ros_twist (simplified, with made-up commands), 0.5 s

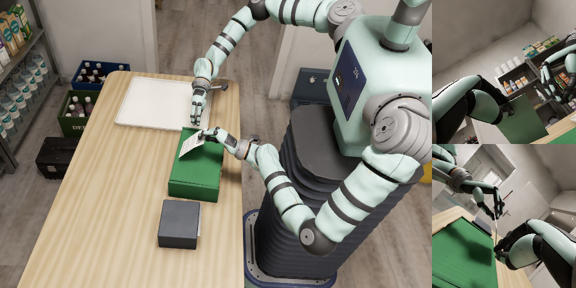R 471 -90 144, 4 56 -83, 23 80 55, 0, tips 12 37 102, 19 43 105, 3 41 105. L 446 4 175, 82 -33 -47, -51 -4 -86, 0, tips 12 -36 103, 17 -42 105, 3 -44 105. Base. Camera 444 709 919, -4 -67 -74, -100 -3 8

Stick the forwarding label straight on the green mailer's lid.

right_twist: {linear: {x: 0.002, y: 0.113, z: -0.046}, angular: {x: 0.01, y: -0.01, z: -0.02}}
right_gripper: {position: 0.000}
right_thumb: {thumb_x: 0.000, thumb_y: 0.000, thumb_z: 0.000}
right_index: {index_x: 0.000, index_y: 0.000, index_z: 0.000}
right_middle: {middle_x: 0.000, middle_y: 0.000, middle_z: 0.000}
left_twist: {linear: {x: -0.039, y: 0.004, z: -0.088}, angular: {x: -0.11, y: 0.01, z: 0.05}}
left_gripper: {position: 0.000}
left_thumb: {thumb_x: 0.000, thumb_y: 0.000, thumb_z: 0.000}
left_index: {index_x: 0.000, index_y: 0.000, index_z: 0.000}
left_middle: {middle_x: 0.000, middle_y: 0.000, middle_z: 0.000}
cmd_vel: {linear: {x: 0.000, y: 0.000}, angular: {z: 0.000}}
